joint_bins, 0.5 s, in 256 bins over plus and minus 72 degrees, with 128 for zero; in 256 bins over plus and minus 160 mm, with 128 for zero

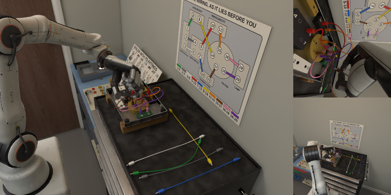R joints -39 9 112 -92 103 29, 497 73 147, -22 -75 -63, 95 -32 5, 0, tips 25 52 154, 26 79 157, 9 63 90, -14 60 80, -31 59 73. Torso joints 527. Base. Camera 238 -651 740, 34 72 -60, 91 -42 0

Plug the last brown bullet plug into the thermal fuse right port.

115 138 127 129 127 127 1 128 128 128 128 128 128 128 128 128 128 128 128 128 128 128 128 128 128 128
